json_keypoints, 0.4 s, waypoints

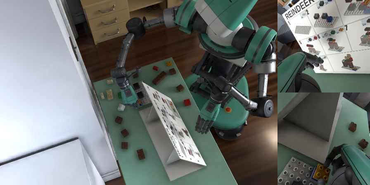R 594 -222 34, -21 4 -98, 58 81 -9, 16, tips 17 25 107, 18 66 108, 6 45 63, -10 42 56, -22 42 51. L 544 155 151, 0 0 -100, -100 0 0, 96, tips 15 12 123, 21 -106 124, 4 -106 125, -13 -107 122, -28 -104 102. Base. Camera 1229 416 1546, -39 -37 -84, -59 80 -8
{"right": {"points": [619.1, -226.5, 150.9, 583.9, -236.2, 35.2, 604.6, -207.1, 32.0], "thumb": [17.2, 24.6, 107.4], "index": [18.0, 66.5, 107.8], "middle": [6.3, 44.6, 62.5], "ring": [-10.4, 42.0, 56.3], "little": [-22.1, 42.2, 50.9]}, "left": {"points": [543.7, 155.2, 270.7, 485.6, 155.2, 150.8, 601.6, 155.2, 150.7], "thumb": [15.1, 12.0, 123.1], "index": [21.1, -105.7, 124.2], "middle": [4.0, -106.2, 125.3], "ring": [-12.5, -106.9, 121.5], "little": [-28.1, -104.4, 102.2]}, "base": [0.0, 0.0, 0.000]}

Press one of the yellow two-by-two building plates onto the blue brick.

{"right": {"points": [619.6, -226.5, 143.0, 589.1, -230.1, 26.6, 600.8, -213.5, 24.8], "thumb": [17.5, 33.3, 103.9], "index": [19.4, 57.0, 103.8], "ring": [-10.6, 42.2, 56.2], "little": [-21.7, 42.2, 50.7]}, "left": {"points": [543.8, 155.2, 270.5, 485.7, 155.2, 150.6, 601.7, 155.2, 150.5]}}
